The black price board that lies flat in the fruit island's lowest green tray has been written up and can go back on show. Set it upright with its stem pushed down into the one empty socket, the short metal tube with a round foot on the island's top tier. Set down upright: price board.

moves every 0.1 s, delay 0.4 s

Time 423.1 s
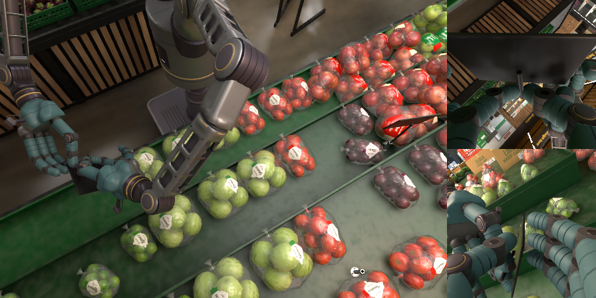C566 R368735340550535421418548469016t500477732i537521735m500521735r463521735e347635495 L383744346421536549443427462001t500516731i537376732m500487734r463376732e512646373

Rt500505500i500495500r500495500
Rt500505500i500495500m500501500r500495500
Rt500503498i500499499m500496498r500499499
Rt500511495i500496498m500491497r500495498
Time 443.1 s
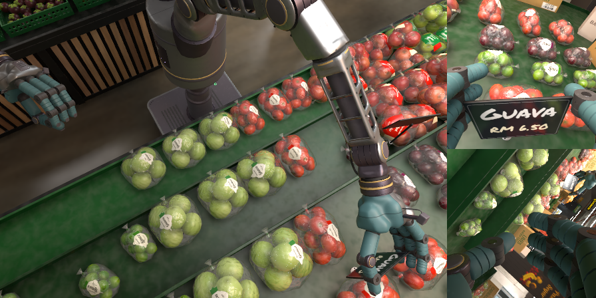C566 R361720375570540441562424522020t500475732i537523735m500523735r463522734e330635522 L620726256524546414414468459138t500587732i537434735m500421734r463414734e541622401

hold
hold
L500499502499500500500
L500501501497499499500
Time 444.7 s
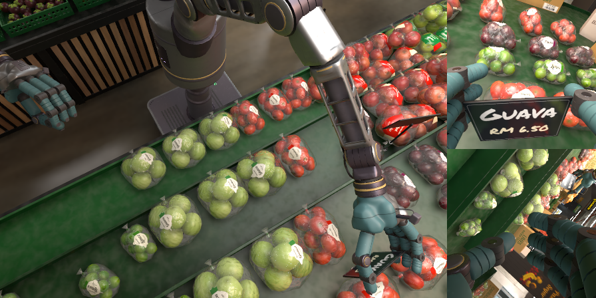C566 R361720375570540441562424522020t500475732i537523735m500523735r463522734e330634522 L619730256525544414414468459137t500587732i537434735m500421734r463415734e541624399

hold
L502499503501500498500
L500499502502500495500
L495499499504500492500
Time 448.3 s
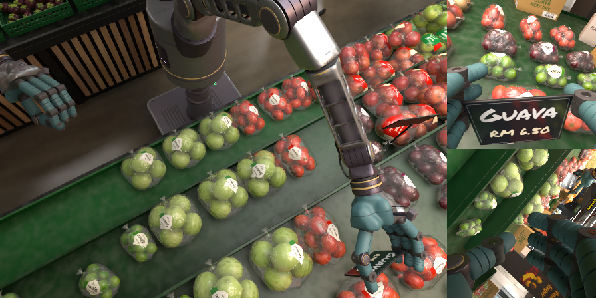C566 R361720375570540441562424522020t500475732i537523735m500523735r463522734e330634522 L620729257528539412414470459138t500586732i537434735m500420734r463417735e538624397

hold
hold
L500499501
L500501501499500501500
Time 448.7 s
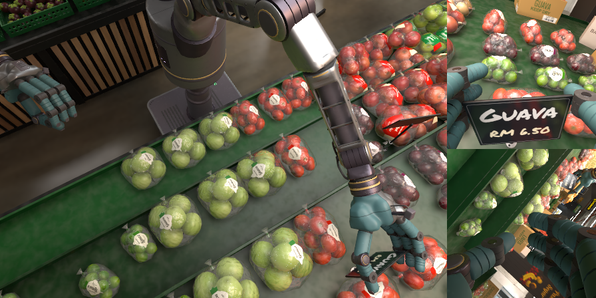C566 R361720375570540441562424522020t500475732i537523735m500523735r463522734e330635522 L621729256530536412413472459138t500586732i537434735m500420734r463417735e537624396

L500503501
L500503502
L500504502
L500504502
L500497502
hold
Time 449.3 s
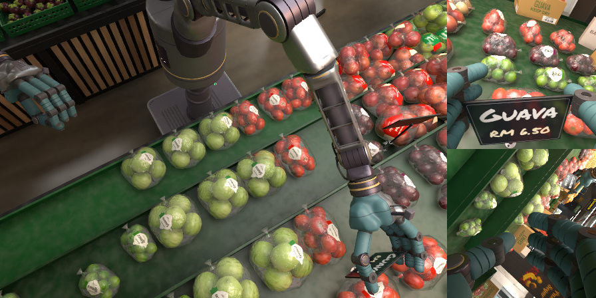C566 R361720375570540441562424522020t500475732i537523735m500523735r463522734e330635522 L620730256530536411414471459137t500586732i537434735m500420734r463417735e537625395

hold
hold
hold
hold
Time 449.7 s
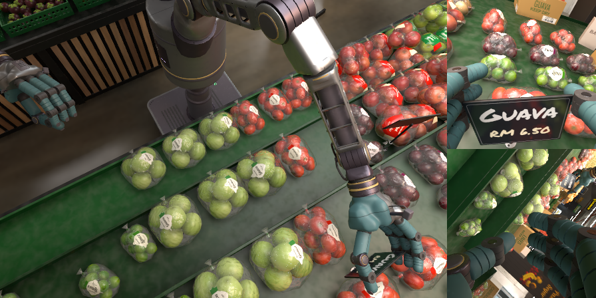C566 R361720375570540441562424522020t500475732i537523735m500523735r463522734e329635522 L620731256530535411414471459138t500586732i537434735m500420734r463417735e537626395

L501498503
L502499503
L504500504
hold
L501498502501500499500
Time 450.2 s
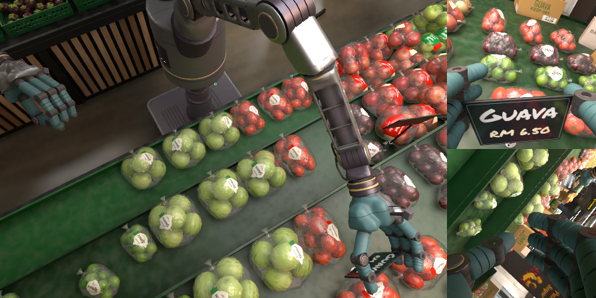C566 R361720375570540441562424522020t500475732i537523735m500523735r463522734e330635522 L620731256530536411414471459137t500586732i537434735m500420734r463417735e537626395

L499497501502500496500
L495497499504500493500
L491497496506500490500
L488498494507499488500
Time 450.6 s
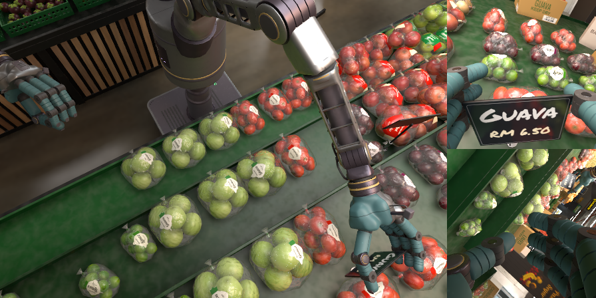C566 R361720375570540441562424522020t500475732i537523735m500523735r463522734e330635522 L621731257530536411414470459138t500586732i537434735m500420734r463417735e538626395

L486499493507499486500
L486501493507499487500
L487501494507499488500
L492500497
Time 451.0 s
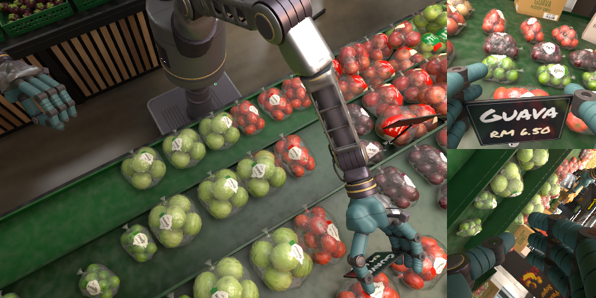C566 R361720375570540441562424522020t500475732i537523735m500523735r463522734e330634522 L619731255532537413411479459138t500587732i537434735m500420734r463417735e534625394

L497498500
L501497502500500500500
R501498502
hold
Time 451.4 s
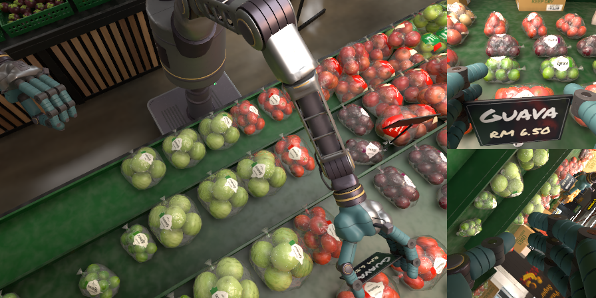C566 R361720375570540441562424522020t500475732i537523735m500523735r463522734e330634522 L613732252539539417410498457138t500587732i537434735m500420734r463417735e524624388

L500500501
L500504501
R501498502 L500510502
L500514502
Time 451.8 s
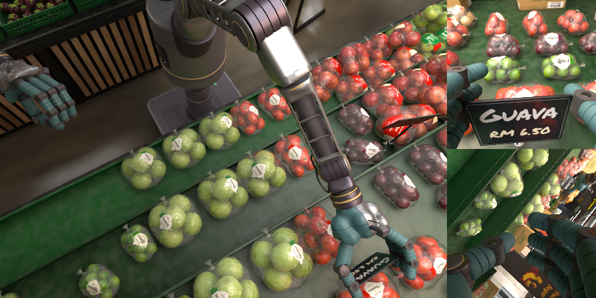C566 R361720375570540441562424522020t500475732i537523735m500523735r463522734e330634522 L613732252540540417410501457138t500587732i537434735m500420734r463417735e522624387

L500517502
L500516501e504517492
L500514502e504515493
L500514502e503514493
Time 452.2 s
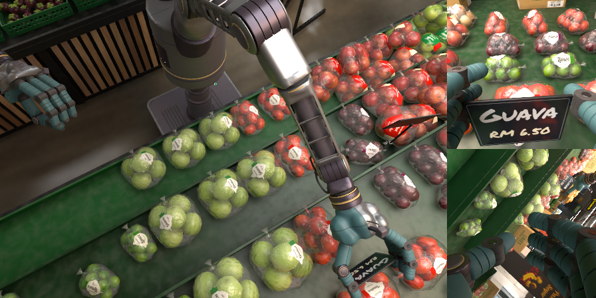C566 R361720375570540441562424522020t500475732i537523735m500523735r463522734e330635522 L612735252540540418410501457138t500587732i537434735m500420734r463417735e522626386

L501512501e502513493
L501506501
L500504502
hold
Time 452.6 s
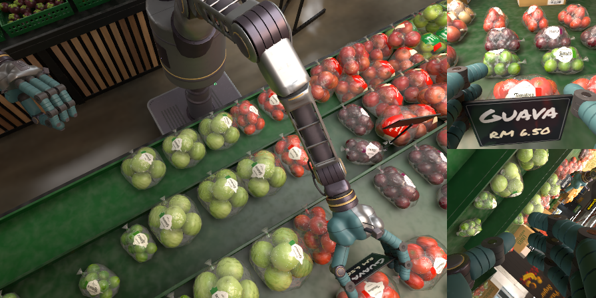C566 R361720375570540441562424522020t500475732i537523735m500523735r463522734e330635522 L612741252540540417410501457138t500586731i537434735m500420734r463417735e523630384

hold
hold
L501498502
hold
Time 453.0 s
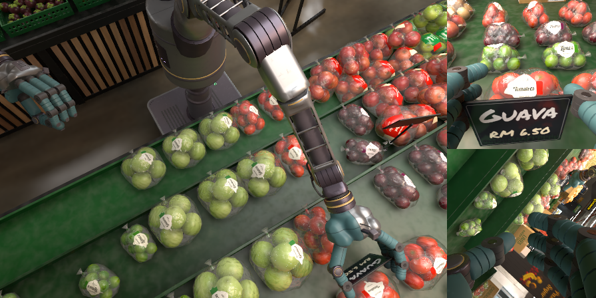C566 R361720375570540441562424522020t500475732i537523735m500523735r463522734e329634522 L613745252540540417410501457138t500586731i537434735m500420734r463417735e523633383

hold
Lt500480501m500517502r500513500
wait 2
L500498502
Lt500487501m500512501r500508500
Lt500496500m500504500r500503500
Lt500501500i500499500m500499500r500499500
Lt500501500i500498500m500499500
Lt500501500i500497500m500498500r500498500
Lt500501500i500496500m500498500r500498500
Lt500504500i500491500m500494500r500494500
Lt500509500i500481500m500488500r500488500
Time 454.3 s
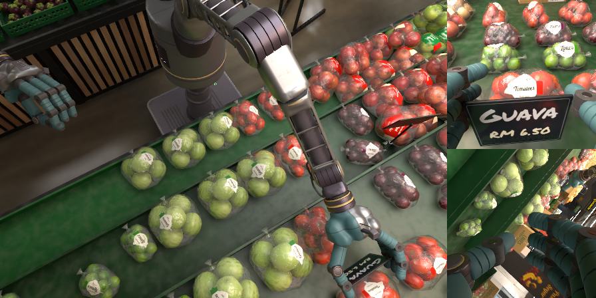C566 R361720375570540441562424522020t500475732i537523735m500523735r463522734e329634522 L613745252540539417410501457141t500588731i537434735m500419734r463417734e523633383

Lt500514500i500475500m500484500r500484500
Lt500515500i500478499m500485500r500485500
Lt500510501i500482499m500488500r500487500
Lt500506501i500487500m500494500r500494500
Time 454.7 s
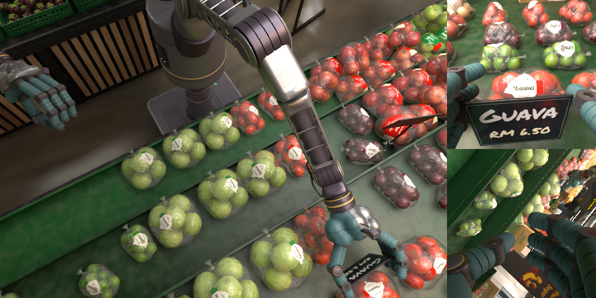C566 R361720375570540441562424522020t500475732i537523735m500523735r463522734e329634522 L613746252540540418410501457149t500591731i537428735m500414734r463412734e523633383

Lt500504500i500492500r500499500
Lt500502500r500503500
Lr500502500
hold
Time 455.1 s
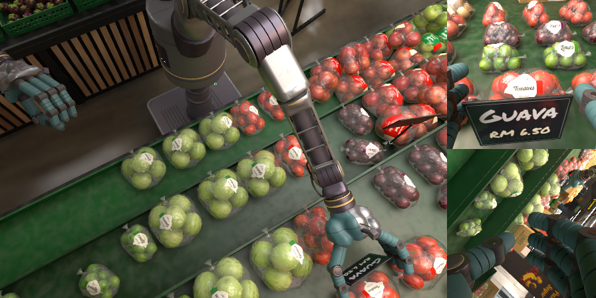C566 R361720375570540441562424522020t500475732i537523735m500523735r463522734e329634522 L613745252540540418410501457182t500606732i537401734m500396734r463393734e523633383

L500497503t500499500
L496494509t500499500
L491489517
L485482528
L482477535
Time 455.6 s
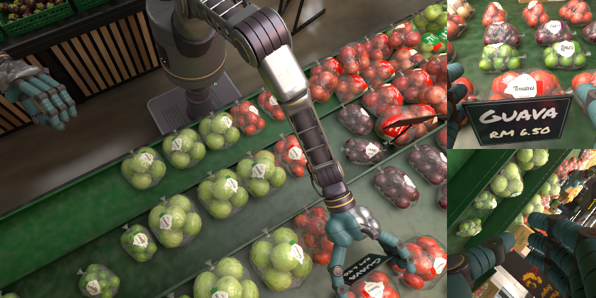C566 R361720375570540441562424522020t500475732i537523735m500523735r463522734e329634522 L613745252540540418410501457185t500608732i537395735m500395734r463395734e523633383

L480475538
L480475536e491467520
L484478531e494472519
L487481526
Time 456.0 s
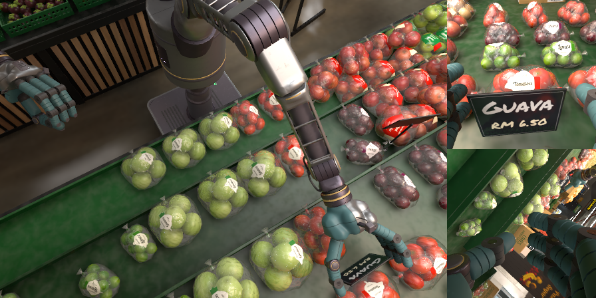C566 R361720375570540441562424522020t500475732i537523735m500523735r463522734e329634522 L609742258540539417410501457184t500607732i537395735m500395734r463395734e520627385

L490485519
L493488514
L497493508
hold
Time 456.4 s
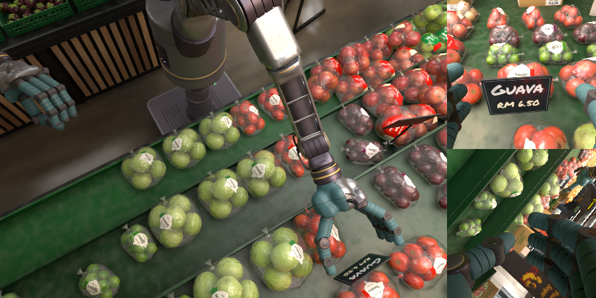C566 R361720375570540441561424522020t500475732i537523735m500523735r463522734e329635522 L601733272541539418410502456184t500607732i537395735m500395734r463395734e516612393

hold
hold
hold
hold
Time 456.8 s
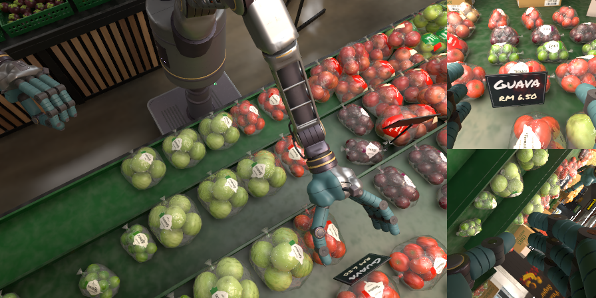C566 R361720375570540441562424522020t500475732i537523735m500523735r463522734e329635522 L598729278541540418410502456184t500607732i537395735m500395734r463395734e514606398

hold
L501498502
hold
hold
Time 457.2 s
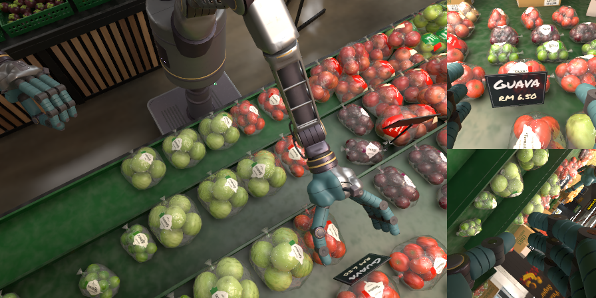C566 R361720375570540441562424522020t500475732i537523735m500523735r463522734e329634522 L598729277540540418410501457184t500607732i537395735m500395734r463395734e514606398

hold
hold
hold
hold
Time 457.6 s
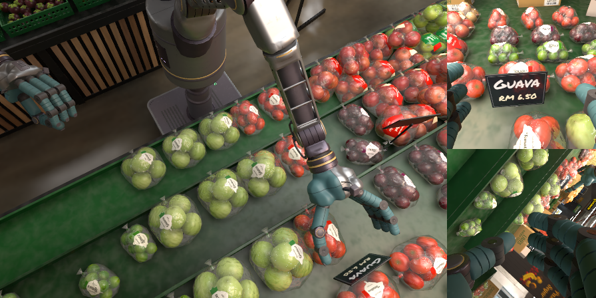C566 R361720375570540441562424522020t500475732i537523735m500523735r463522734e329634522 L598729278540540418410501457184t500607732i537395735m500395734r463395734e514606398

hold
hold
hold
hold
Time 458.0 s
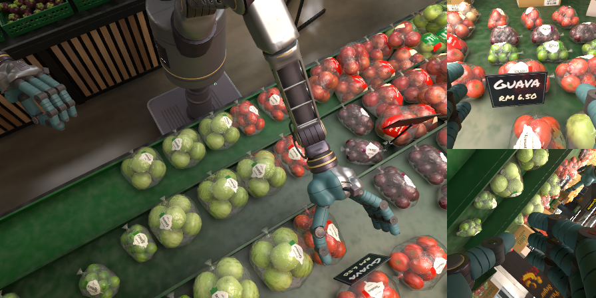C566 R361720375570540441562424522020t500475732i537523735m500523735r463522734e329634522 L598729278540540418410501457184t500607732i537395735m500395734r463395734e514606398

done
